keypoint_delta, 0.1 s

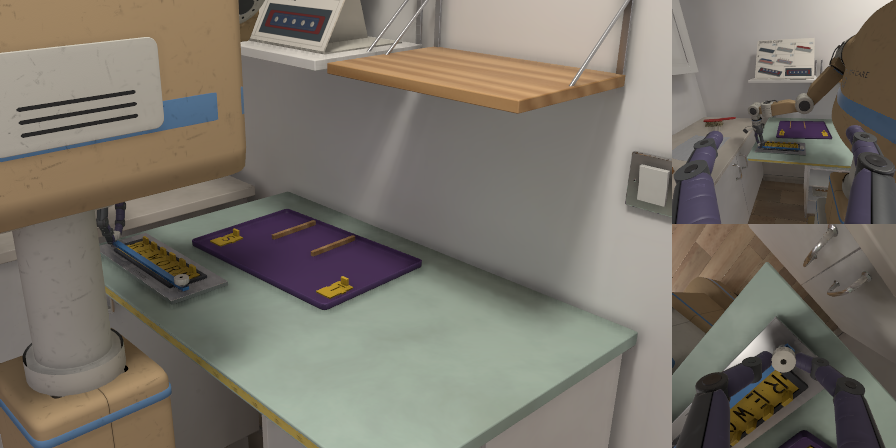R -446 576 1407, 0 100 -1, 12 1 99, 20, tips 0 -19 146, 0 17 146. L -683 170 901, 67 7 74, 75 -2 -67, 126, tips 0 75 146, 0 -74 147. Base. Camera 614, 0 37 93, 100 1 0

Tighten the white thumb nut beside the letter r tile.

R499499500491501520511500481t500508497i500488495 L500500500500500500500500500
